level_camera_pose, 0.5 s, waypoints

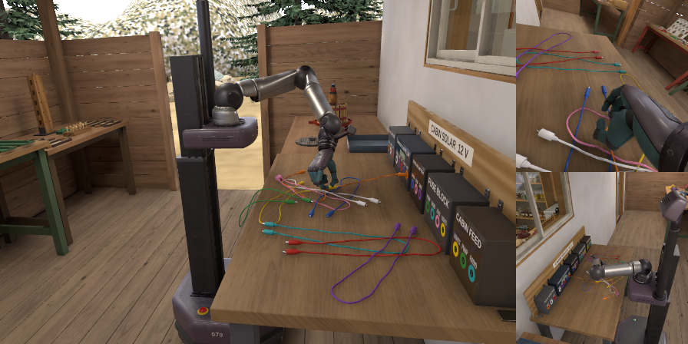R 221 454 1145, 23 94 -25, -74 0 -68, 7, tips 17 31 106, 18 63 108, 6 43 74, -10 40 66, -21 39 60. Base. Camera 1309, -2 32 95, 100 5 0
R555613536523594475426500432007t500500500i500500500m500500500r500500500l500500500 B500500500

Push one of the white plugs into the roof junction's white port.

R556614536523594475426500432007i500500499l501500499 B588508500
